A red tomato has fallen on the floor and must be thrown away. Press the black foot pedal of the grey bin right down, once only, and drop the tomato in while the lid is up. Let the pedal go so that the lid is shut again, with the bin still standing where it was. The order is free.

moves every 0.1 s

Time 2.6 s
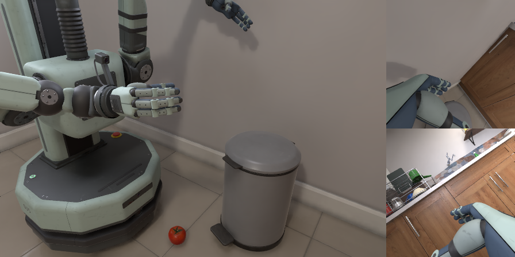C528 R491540365598489518516481403081t513490603i518589604m503590605r489590602e382527350 L540521488527538411420458458081t513510603i518411604m503411605r489410602e454493484

R499499501
R500501500 L499502500
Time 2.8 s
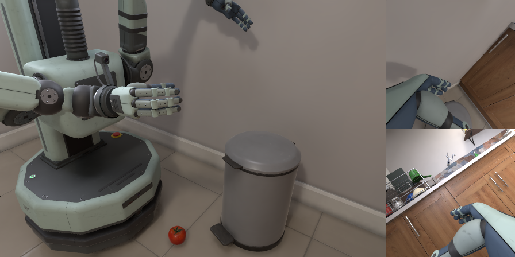C528 R491540365598489518516481403081t513490603i518589604m503590605r489590602e382527350 L540522488527538412420458458081t513510603i518411604m503411605r489410602e454493484

R500507500e501508500 L499507501e500508500
R500515500e500516500 L499514501e500516500
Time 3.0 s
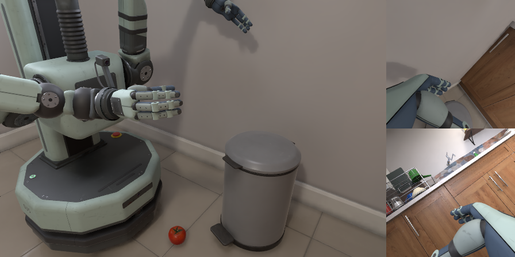C528 R491542365598490518516481403081t513490603i518589604m503590605r489590602e382528350 L540524488527538412420458458081t513510603i518411604m503411605r489410602e454494484

R499521501e500521500 L500521501e501521500
R499525500e503522499 L500525500e501521499
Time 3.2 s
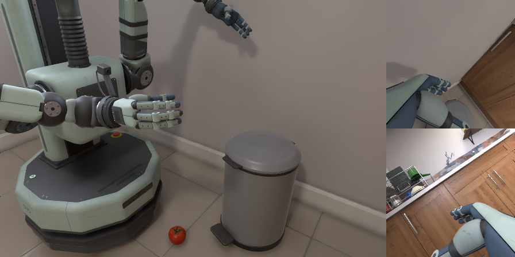C528 R491547365598489518516481403081t513490603i518589604m503590605r489590602e382533350 L540529488527538412420458458081t513510603i518411604m503411605r489410602e455499484

R499526500e504522499 L500526500e501521498
R500522500e503521500 L499522500e501521499
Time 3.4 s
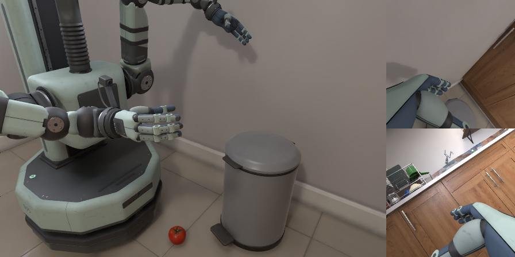C528 R491551365598490518516482403081t513490603i518589604m503590605r489590602e383537349 L540533488527538412420458458081t513510603i518411604m503411605r489410602e455503484

R500519501e501520500 L499519501e500521500
R499518501e500520500 L499519501e500521500
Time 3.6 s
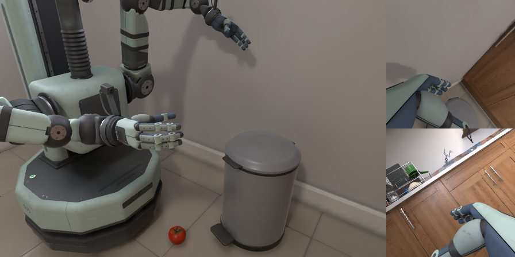C528 R491557365598490518516481403081t513490603i518589604m503590605r489590602e383542349 L540539488527538412420458458081t513510603i518411604m503411605r489410602e455508484

R499518500e499520500 L500519500e500520500
R499519500e500520500 L500519500e501520500
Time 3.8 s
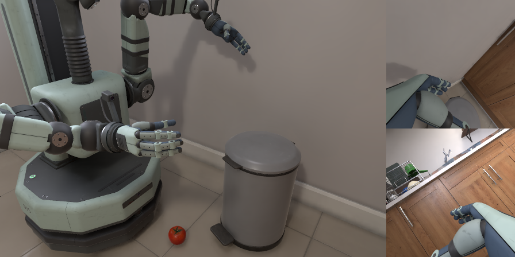C528 R491561365598489518516481403081t513490603i518589604m503590605r489590602e383546349 L540543488527538412420458458081t513510603i518411604m503411605r489410602e455512484

R500520500e501520500 L499519501e501520500
R500519501e501520500 L499519501e500521500
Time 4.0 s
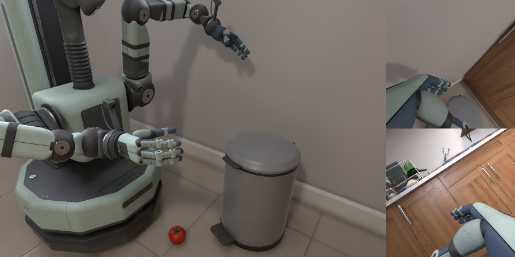C528 R491565365598490518516481403081t513490603i518589604m503590605r489590602e383550349 L540547488527538412420458458081t513510603i518411604m503411605r489410602e455516484

R500517500e498521500 L499517500e500521501
R499511500e496518500 L500511500e499518501
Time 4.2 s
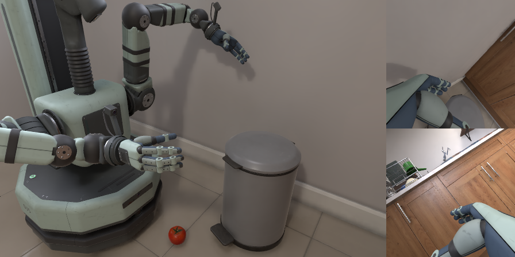C528 R491569365598489518516481403081t513490603i518589604m503590605r489590602e383555349 L540551488527538411420458458081t513510603i518411604m503411605r489410602e455521484

Le500510501
hold
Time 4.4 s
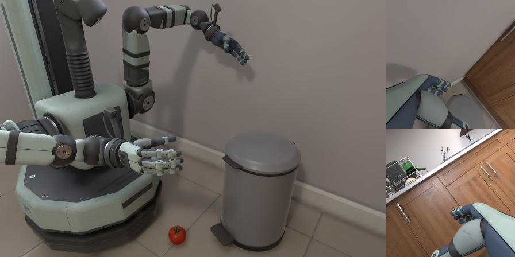C528 R491569365598489518516481403081t513490603i518589604m503590605r489590602e382557349 L540551488527538411420458458081t513510603i518411604m503411605r489410602e454523484

L499500501
hold
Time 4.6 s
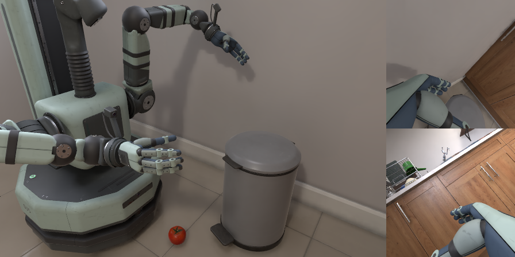C528 R491569365598489518516481403081t513490603i518589604m503590605r489590602e382557350 L540551488527538411420458458081t513510603i518411604m503411605r489410602e454523484

hold
R499512506498497502500e503510494
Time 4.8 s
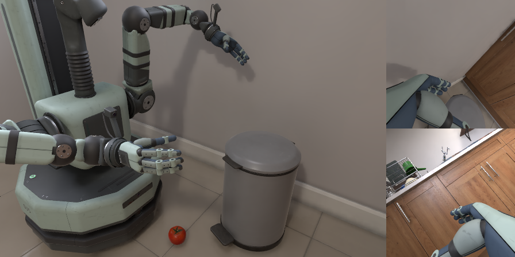C528 R491570365598490518516481403081t513490603i518589604m503590605r489590602e382557350 L540551488527538411420458458081t513510603i518411604m503411605r489410602e454523484

R497523510496494504500e506519489
R494534513495491506500e509526486
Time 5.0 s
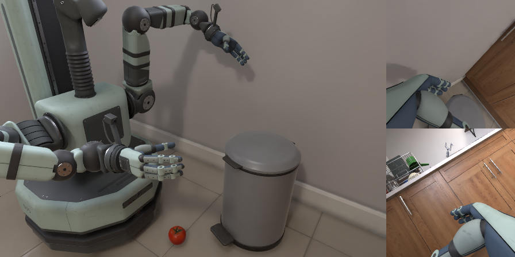C528 R490576368597494524522479405081t513490603i518589604m503590605r489590602e383561347 L540551488527538412420458458081t513510603i518411604m503411605r489410602e454523484

R492541517493489507500e510531485
R491547519492487508500
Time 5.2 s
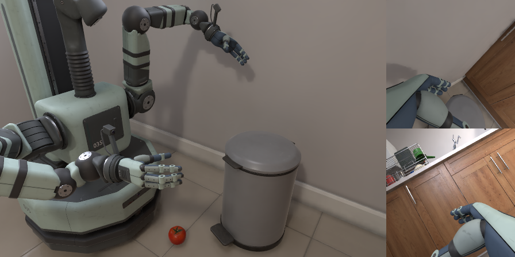C528 R489584371595500530529477407081t513490603i518589604m503590605r489590602e385567344 L540551488527538412420458458081t513510603i518411604m503411605r489410602e454523484

R492549520491487508500
R492550521491486508500
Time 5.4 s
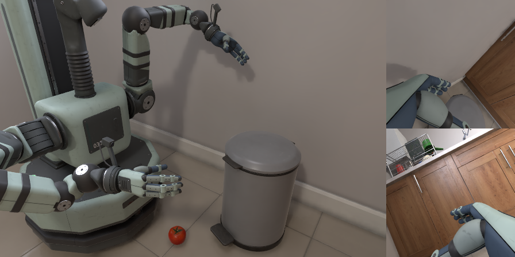C528 R487597376591510541542472413081t513490603i518589604m503590605r489590602e386574342 L540551488527538412420458458081t513510603i518411604m503411605r489410602e454523484

R492551520492486508500
R492550521492487509500
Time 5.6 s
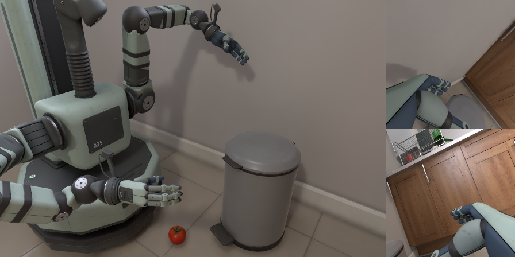C528 R485608380586518549552470420081t513490603i518589604m503590605r489590602e387579341 L540551488527538412420458458081t513510603i518411604m503411605r489410602e454523484

R492550521492487509500
R493551521492486509500
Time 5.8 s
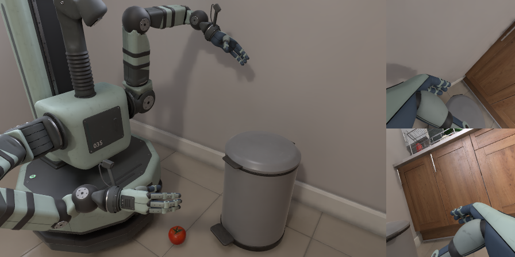C528 R483619385579526555561469427081t513490603i518589604m503590605r489590602e389583340 L540551488527538412420458458081t513510603i518411604m503411605r489410602e454523484

R493552520492486509500
R494551520491487509500
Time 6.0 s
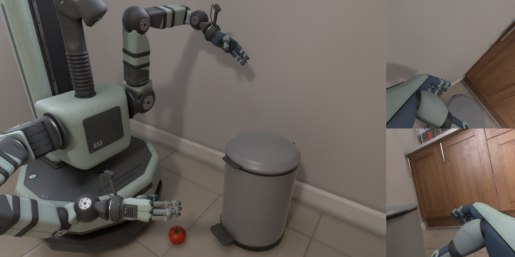C528 R482628389573533560568469433081t513490603i518589604m503590605r489590602e391586340 L540551488527538412420458458081t513510603i518411604m503411605r489410602e454523484

R496551520492487509500
R498551520492487509500
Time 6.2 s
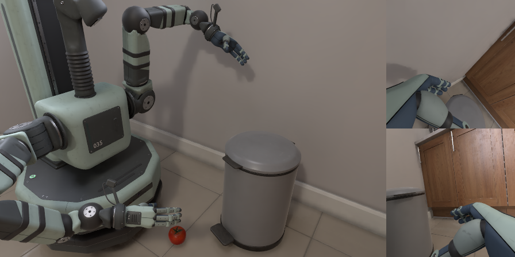C528 R481642394562543565578471445081t513490603i518589604m503590605r489590602e396589340 L540551488527538412420458458081t513510603i518411604m503411605r489410602e454523484

R498552519491487509500
R500551518492487509500
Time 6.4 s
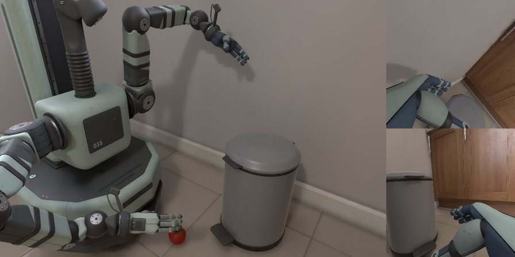C528 R481654398553551567585473454081t513490603i518589604m503590605r489590602e402592341 L540551488527538412420458458081t513510603i518411604m503411605r489410602e454523484

R502552518492486510500
R503551518493488508500
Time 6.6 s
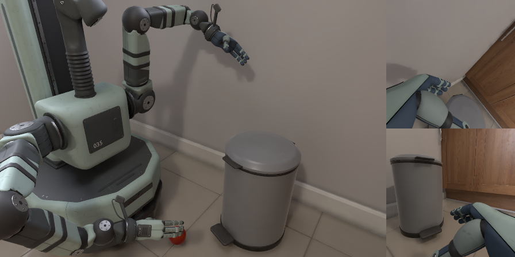C528 R481665402542558569591477465081t513490603i518589604m503590605r489590602e409595343 L540551488527538412420458458081t513510603i518411604m503411605r489410602e454523484

R504550516494492506500
R504545514496496504500
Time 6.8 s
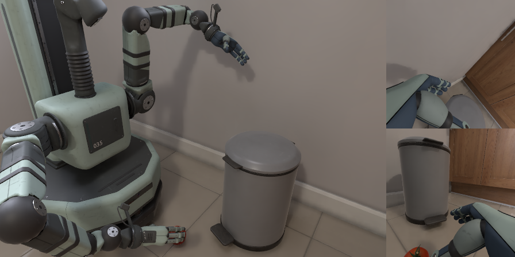C528 R482676406536562569593479470081t513490603i518589604m503590605r489590602e415600346 L540551488527538412420458458081t513510603i518411604m503411605r489410602e454523484

R504535510
R503522506500500500500
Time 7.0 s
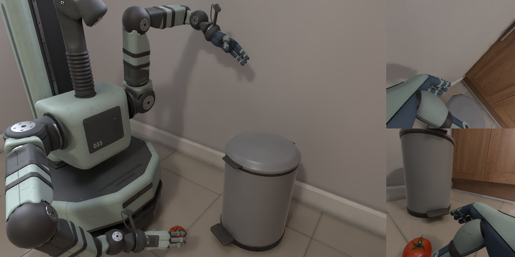C528 R482683408536563569593480470081t513490603i518589604m503590605r489590602e418607348 L540551488527538412420458458081t513510603i518411604m503411605r489410602e454523484

R502508503
hold
